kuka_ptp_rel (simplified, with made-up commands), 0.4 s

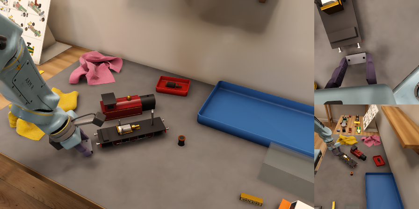R joints 28 16 48 141 -80 43 -69, 412 17 15, 31 -31 -90, -70 -72 1, 45. Torso joints 357. Base. Camera 56 -373 563, 70 36 -62, 47 -88 2

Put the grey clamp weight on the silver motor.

PTP_REL {A1 9.10, A2 -7.34, A3 3.23, A4 -7.46, A5 18.64, A6 1.04, A7 -25.58}
GRIP(34.8)
